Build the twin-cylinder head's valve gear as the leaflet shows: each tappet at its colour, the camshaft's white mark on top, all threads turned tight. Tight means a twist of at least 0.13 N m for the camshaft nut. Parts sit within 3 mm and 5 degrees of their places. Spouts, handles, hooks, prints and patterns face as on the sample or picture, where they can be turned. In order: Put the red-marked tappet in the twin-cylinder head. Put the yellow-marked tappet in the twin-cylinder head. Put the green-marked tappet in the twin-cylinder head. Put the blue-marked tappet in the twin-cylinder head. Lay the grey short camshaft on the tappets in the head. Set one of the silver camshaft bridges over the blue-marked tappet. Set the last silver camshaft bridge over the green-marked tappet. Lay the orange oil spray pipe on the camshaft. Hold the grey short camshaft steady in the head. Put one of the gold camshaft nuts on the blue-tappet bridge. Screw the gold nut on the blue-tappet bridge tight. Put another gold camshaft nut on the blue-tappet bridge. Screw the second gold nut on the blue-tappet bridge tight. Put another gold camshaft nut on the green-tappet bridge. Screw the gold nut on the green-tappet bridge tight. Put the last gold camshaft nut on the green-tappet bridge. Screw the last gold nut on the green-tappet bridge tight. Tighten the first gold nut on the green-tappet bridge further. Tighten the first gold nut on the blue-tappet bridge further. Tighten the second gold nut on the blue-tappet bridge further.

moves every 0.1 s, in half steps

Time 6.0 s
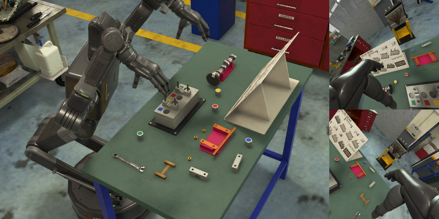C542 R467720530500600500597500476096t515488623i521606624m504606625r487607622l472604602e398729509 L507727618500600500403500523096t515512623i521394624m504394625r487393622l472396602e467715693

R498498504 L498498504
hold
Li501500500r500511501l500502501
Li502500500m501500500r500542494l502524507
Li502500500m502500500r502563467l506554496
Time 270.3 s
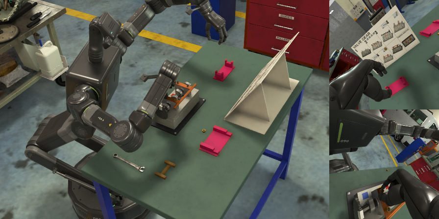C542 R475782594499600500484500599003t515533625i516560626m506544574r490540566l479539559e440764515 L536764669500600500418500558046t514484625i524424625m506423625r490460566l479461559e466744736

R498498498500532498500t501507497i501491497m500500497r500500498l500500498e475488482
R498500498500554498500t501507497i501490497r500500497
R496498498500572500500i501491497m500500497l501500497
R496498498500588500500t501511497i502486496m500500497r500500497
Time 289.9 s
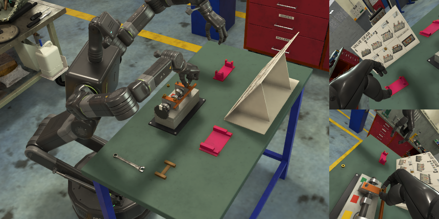C542 R500781610500600500574500567000t515536624i516558625m507545563r490543556l478541551e438733528 L536764669500600500418500558046t514484625i524424625m506423625r490460566l479461559e466744736

R498500500500598500500
R496500500500600500500
R496500498500606500500e498440590
R498500498500614500500e522468592
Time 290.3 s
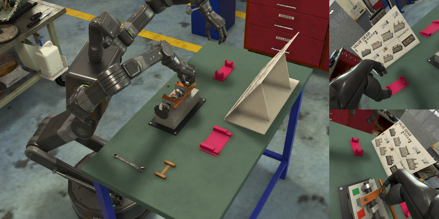C542 R500781610500600500600500500000t515536624i516558625m507545563r490543556l478541551e433717543 L536764669500600500418500558046t514484625i524424625m506423625r490460566l479461559e466744736

R498500500500620500500e551504587
R498500500500620500500e563524586
R498500498500622500500
R496498500500622500500e548528595
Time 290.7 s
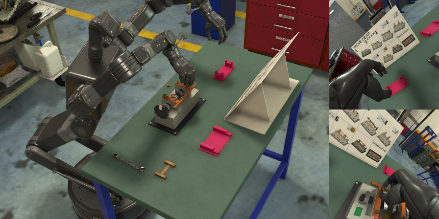C542 R500781610500600501565500424001t515535624i516557625m507545563r490543556l478541551e443718562 L536764669500600500418500558046t514484625i524424625m506423625r490460566l479461559e466744736

R496498502500620500500e566564572
R496500500500618502500t504516495i502489496e554560569
R496500498500608502500e519522580
R496498500500588500500e493494584
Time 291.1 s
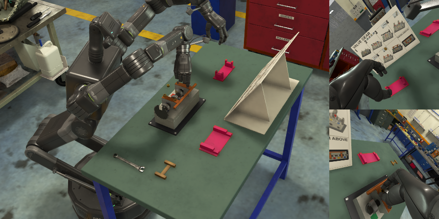C542 R500781610500600499486499401001t514535624i516557625m507545563r490543556l478541551e451726577 L536764669500600500418500558046t514484625i524424625m506423625r490460566l479461559e466744736

R496498500502554500500e491494557
R498498500502522500500
R498498498502504500500
hold
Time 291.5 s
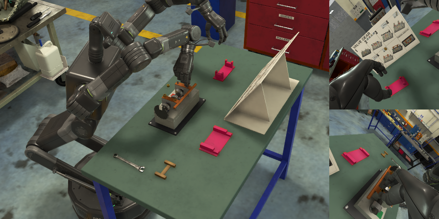C542 R500781610500600499463500407001t515536624i516558625m507545563r490543556l478541551e449725584 L536764669500600500418500558046t514484625i524424625m506423625r490460566l479461559e466744736

Rt503512496i501490497
R498498498500488500500t501505499i500496499
R498498498500474500500t500499500i501500500e504502482
R496498498500446502500t500499500i500501500e510508451
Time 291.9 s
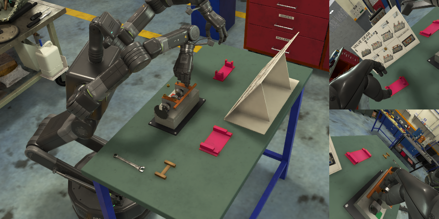C542 R500781610501600499471500404002t515535624i516559625m507545563r490543556l478541551e449725583 L536764669500600500418500558046t514484625i524424625m506423625r490460566l479461559e466744736

R496500498502416502500t500498500i500501500e519522419
R498498498502396500500t500498500i500502500e510516411
R498498498502388498500t500497499i500503499e483490416
R498496500500386498500
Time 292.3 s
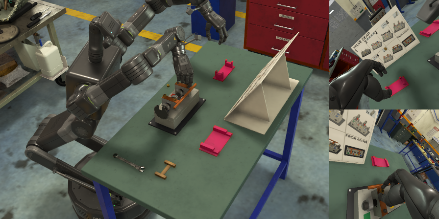C542 R500781610500600501540501409006t515532624i516561625m507545563r490543556l478541551e450726565 L536764669500600500418500558046t514484625i524424625m506423625r490460566l479461559e466744736

R496498500500386500500m500500501
R498498498500386500500m500501503r500498504l500499504
R498500496500386500500t499499501i499501501m500499506r500499504l500499503
R498500498502386500500m500497506r500498507l500498506
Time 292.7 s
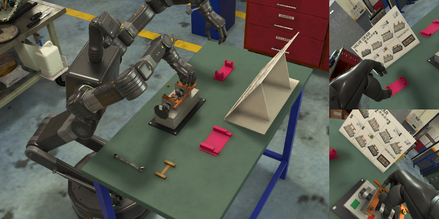C542 R500781610500600500595500469009t515530624i516563625m507545566r490541559l478541554e446730544 L536764669500600500418500558046t514484625i524424625m506423625r490460566l479461559e466744736

R498498500502386500500m499498506e484560408
R498498498500390500500m499500505r500499505l501499504
R498498498500396500500r500500502
R498500498502398502500m500500502r500500502
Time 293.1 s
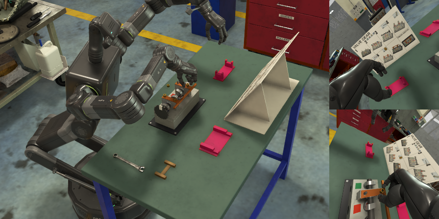C542 R500781610500600499588500547009t515529625i515564626m506544573r490540565l479539559e444743528 L536764669500600500418500558046t514484625i524424625m506423625r490460566l479461559e466744736

R500498500502400502500m500500501l500500501e531596487
R500498500502400500500m500500501e545604510
R498502498500396500500
R498500498500394500500
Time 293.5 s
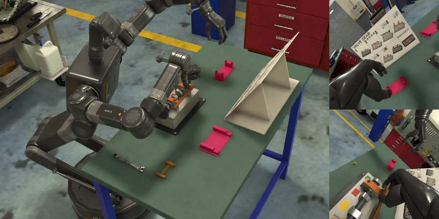C542 R500781610499600500534500594009t515529625i515564626m506543574r490540566l479539560e452761529 L536764669500600500418500558046t514484625i524424625m506423625r490460566l479461559e466744736

R496498500500404500500
R496498502500422500500
R496498500500456498500
hold
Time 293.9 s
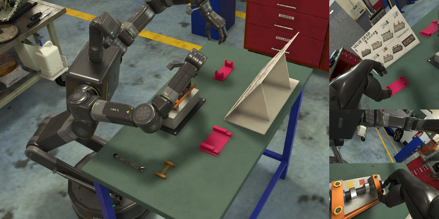C542 R500781610499600500480500598009t515529625i515564626m506544574r490540566l479539560e458765539 L536764670500600500418500558046t514484625i524424625m506423625r490460566l479461559e466744736

R498498498500498500500
R498498498
hold
hold
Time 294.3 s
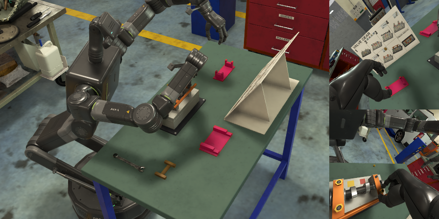C542 R500781610499600500479500598009t515529625i515564626m506544574r490540566l479539560e458765539 L536764669500600500418500558046t514484625i524424625m506423625r490460566l479461559e466744736

Rt500501500i500498500
R496498498500502500500t500504500i500496500
R498498498500504500500t501506499i501494499r500500499l500500499e496494496
R498500500500508498500t500502500i500497500r499500500l501500500
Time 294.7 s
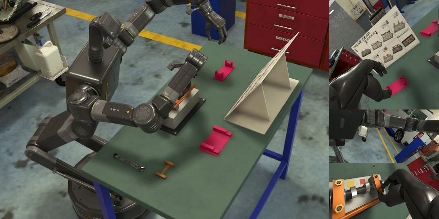C542 R500781610499600500480500598004t515533624i515560626m506544574r490540566l479539560e458765539 L536764669500600500418500558046t514484625i524424625m506423625r490460566l479461559e466744736

R498498500500510498500t500502499i500497499
R496498498500520500500t501507498i501492498m500500498r500500499l500500499
R498498498500532500500t501513496i502488496m500500497r500500497l500500497
R498498498500552500500t501514495i502487495m500500497
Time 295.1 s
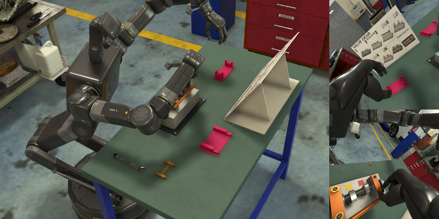C542 R500781610499600500495500600002t515534624i516558625m506544572r490540565l479539558e456764535 L536764669500600500418500558046t514484625i524424625m506423625r490460566l479461559e466744736

R496498498500572500500i502487495m500500497r500500497l501501497
R494498497500590498500t502514496m500500497r500500497e462466455
R496496498500600498500t503513496m500500497l501501498
R496496498500606500500m500500497r500500497l500500498
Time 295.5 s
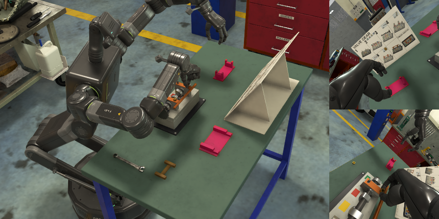C542 R500781610500600499554501584000t513536623i516558625m506544569r490540561l479540555e449758527 L536764669500600500418500558046t514484625i524424625m506423625r490460566l479461559e466744736

R496498498500606500500
R496498498500608500500m500500497r500501497l500500498
R496498498500610498500e502430544
R496496498500612498500t504512497m500500497r500501498l500501498
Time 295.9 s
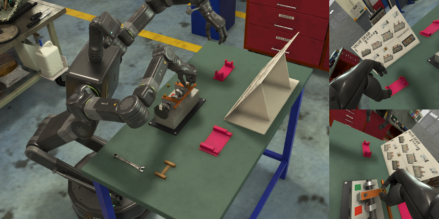C542 R500782610499600501598500522000t513536623i516558625m506544566r490541558l479540553e447745531 L536764669500600500418500558046t514484625i524424625m506423625r490460566l479461559e466744736

R496496500498614500500
R498498500498618500500e525446603
R496498500498616500500t504512496m500501498r500501499l500501499e514440612
R496498500498616502500t505511496i502489496e496428620
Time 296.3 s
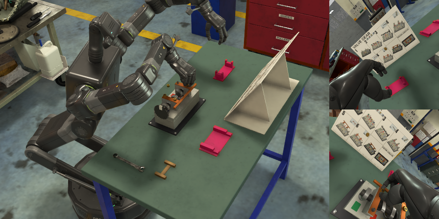C542 R500782610500600501582500443000t514536624i516558625m506544564r490541557l478541551e451733549 L536764669500600500418500558046t514484625i524424625m506423625r490460566l479461559e466744736

R496496498498618502500t504510497r500501499e493440626
R498496500498620500500i502490497r499502499e519498602
R498496500498618500500t503512496i502489496e526520591
R498500498500608500500e506502591
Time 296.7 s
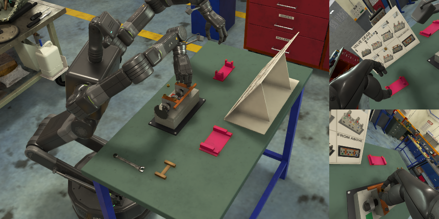C542 R500782610500600500510500400001t515536624i517558625m507545562r490543556l478542551e452728571 L536764669500600500418500558046t514484625i524424625m506423625r490460566l479461559e466744736

R496498498498592500500e486484589
R496496500500564500500t504511497i501490497e488490567
R498496500500530498500t504512496i501489496
hold
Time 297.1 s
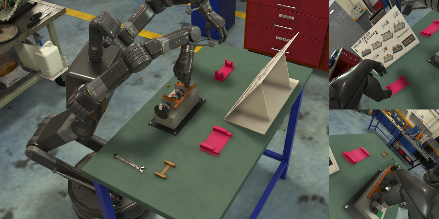C542 R500782610500600499463500407001t516536624i516558625m507545562r490543556l478542551e450725584 L536764669500600500418500558046t514484625i524424625m506423625r490460566l479461559e466744736

R498498498500500500500t502510496i501489496
hold
hold
R498496498502486500500t501505499i501495499
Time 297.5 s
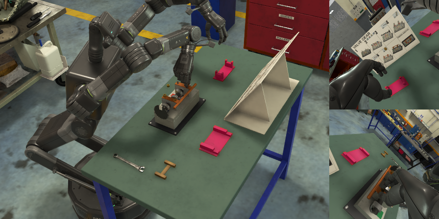C542 R500782610500600499463499407001t516535623i516558625m507545562r490543556l478542551e450725584 L536764669500600500418500558046t514484625i524424625m506423625r490460566l479461559e466744736

R498496498502468500500t500500501i500499500e500498476
R496496498500438500500t500499500i500501500e511508445
R496498498500410500500t500499500e519524415
R498498498502394500500t500498499i500502499
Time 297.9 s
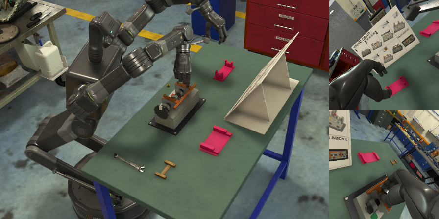C542 R500781610500600500504500400004t516533624i516560626m507545562r490543556l478542551e451727573 L536764669500600500418500558046t514484625i524424625m506423625r490460566l479461559e466744736

R500498498502388500500t500498500i500502500e479486418
R498496498500386498500t500498500i500502500
R494496499500386498500
R496500498500384500500m500499504r500498504l500499503
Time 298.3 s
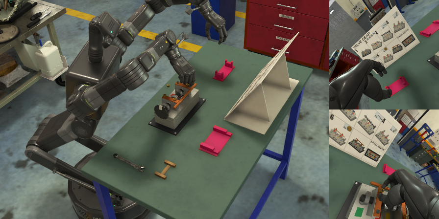C542 R500781610500600500577500436007t516531624i516562625m507545562r490543556l478542551e447726554 L536764669500600500418500558046t514484625i524424625m506423625r490460566l479461559e466744736

R498500496500386500500i500501500r500499503
R500500498500386500500t499499500m500497506r500498507l501497504
R498498500500386502500i499501500m500499506r500500504l501499504
R498498500502390502500m500500505r500500504e490568427
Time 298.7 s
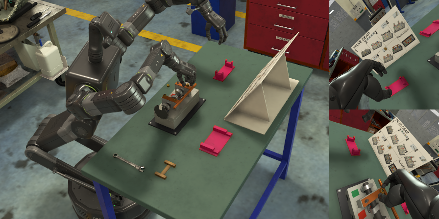C542 R500781610500600499599500514007t515531624i516563625m507542569r490541562l478539555e444737533 L536764669500600500418500558046t514484625i524424625m506423625r490460566l479461559e466744736

R498498498502396500500r500500502l500500503
R498498498502400500500m500500502r500500502
R500498500500400500500m500500502e535600491
R500500498500398500500m500500502r500500501l501500501e547602514
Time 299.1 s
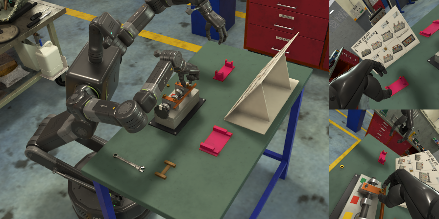C542 R500781610500600500564500577008t515530624i515564625m507543572r490541564l478539558e447753526 L536764669500600500418500558046t514484625i524424625m506423625r490460566l479461559e466744736

R498502498500392502500r500499501l501500501
R498500500500396500500m499501502l501500501
R496498502502408500500r500499501
R496498500502430500500
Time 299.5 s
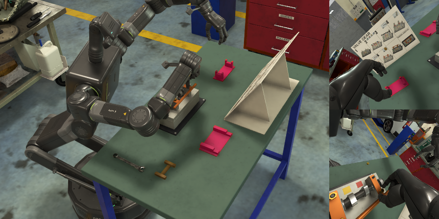C542 R500781610499600500495500600008t515530624i515564625m506543574r490541565l479539559e456765535 L536764669500600500418500558046t514484625i524424625m506423625r490460566l479461559e466744736

R496498498500464500500
hold
R498498498
hold
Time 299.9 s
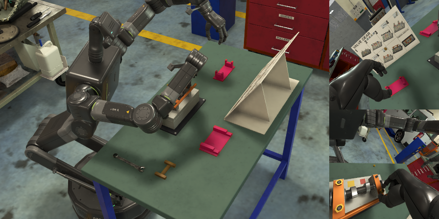C542 R500781610499600500479500598008t515530624i515564625m506544574r490540566l479539559e458765539 L536764669500600500418500558046t514484625i524424625m506423625r490460566l479461559e466744736

R498498500
Rt500504500i500496500
R498498500500502498500i500495500
R498498498500504498500
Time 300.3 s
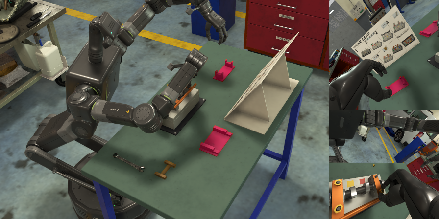C542 R500781610500600500481500598004t515533624i515560626m506544575r490540566l479539559e458765539 L536764669500600500418500558046t514484625i524424625m506423625r490460566l479461559e466744736

R496498498500508500500i500498499
R496498498500512500500t501506498i501494497m500500498r500500499l500500499
R498500498500522500500t501507498i501493498m500500497r500500497l501500497
R498498498500538500500e482490472
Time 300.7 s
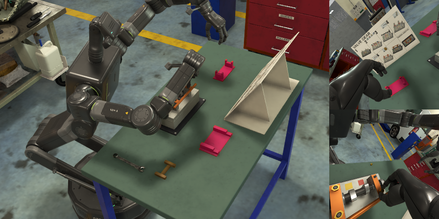C542 R500782610499600500493500600002t515534624i516559625m506544573r490540564l479539558e457765536 L536764669500600500418500558046t514484625i524424625m506423625r490460566l479461559e466744736

R496498498500560500500t501504499i501496499m500500497r500500497
R496498498500578498500t501505499i501495499m500500497r500500497l500500498
R496498498500594498500t502507498i501494498m500500497l500500498
R496498498500602500500t502508498i501493498m500500497r500500497l500500498e465450469
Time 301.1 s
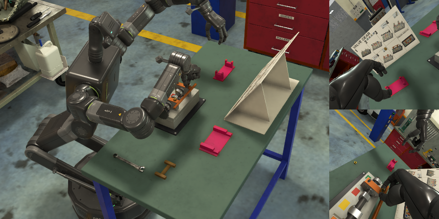C542 R500782610500600499550501586001t515535624i516558625m506544569r490540561l479539555e451760528 L536764669500600500418500558046t514484625i524424625m506423625r490460566l479461559e466744736

R496498498500606500500t502508498i501491497m500500497r500501497l501501498
R496498498500606500500t502510497i502489496m500500497l501501498
R496498500500608500500t502510496i502488495m500500497r500501498l500501498
R496498500500610498500m500500497r500501498
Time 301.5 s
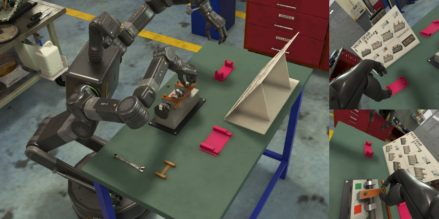C542 R500782610499600500597501526000t515536623i517558625m506544566r490541558l479540552e447747529 L536764669500600500418500558046t514484625i524424625m506423625r490460566l479461559e466744736

R498496500500614498500m500500497l500501499e514430573
R496496500500616500500i501489496m500501498l500501499
R496496500498618500500t503511497r500501499
R496496500498618502500e512438617
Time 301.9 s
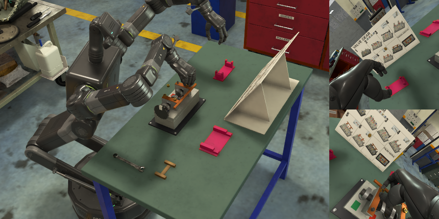C542 R500782610500600501584500446001t514535623i516557624m506545563r490542557l478541551e451735546 L536764669500600500418500558046t514484625i524424625m506423625r490460566l479461559e466744736

R496498500498618502500e491422628
R496496500498618500500
R496496500498618498500e526514593
R498498498500614500500e518514588
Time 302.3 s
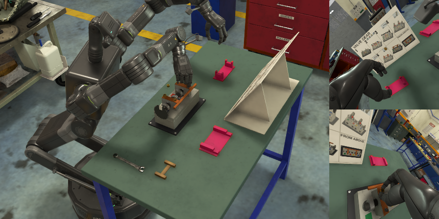C542 R500782610500600500514500401001t515536623i516558625m506545563r490542556l478541551e452728568 L536764669500600500418500558046t514484625i524424625m506423625r490460566l479461559e466744736

R496498498500602502500e498492592
R496496500500586500500e486484587
R496496500500554498500e489492557
hold
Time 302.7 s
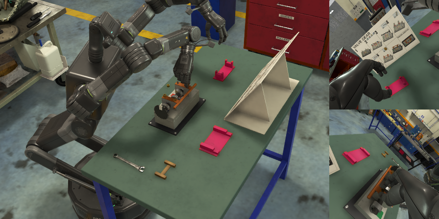C542 R500782610501600500463500407001t515535624i516558625m506545563r490542556l478541551e450725584 L536764669500600500418500558046t514484625i524424625m506423625r490460566l479461559e466744736

R498496498
hold
Rt502510497i501491497
R498496498500488500500t501504499i500496499
R498496498500474500500t500499500i500501500e504500482
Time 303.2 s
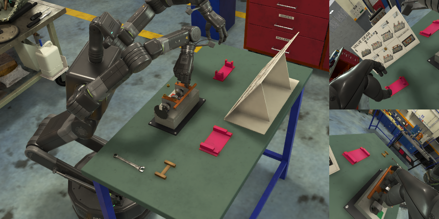C542 R500782610500600500466500406001t515535624i516558625m506545563r490542556l478541551e450725584 L536764669500600500418500558046t514484625i524424625m506423625r490460566l479461559e466744736

R496496498500446502500e510508453
R496498498500416502500t500498500i500501500e519522423
R498498498502396500500t500498500i500502500e510518409
R498496498502388498500e483488416
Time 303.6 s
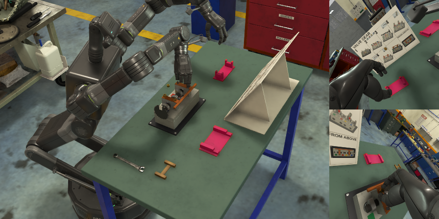C542 R500782610499600500520500402005t515532624i516560625m506545563r490542556l478541551e452727569 L536764669500600500418500558046t514484625i524424625m506423625r490460566l479461559e466744736

R496496498500386498500t500499500
R496498500500386500500
R498500500502384500500t500499500i499501500m500498503r500499502l500499501
R500500498502386500500t500498500i499502500m500500504r500498506l500498505
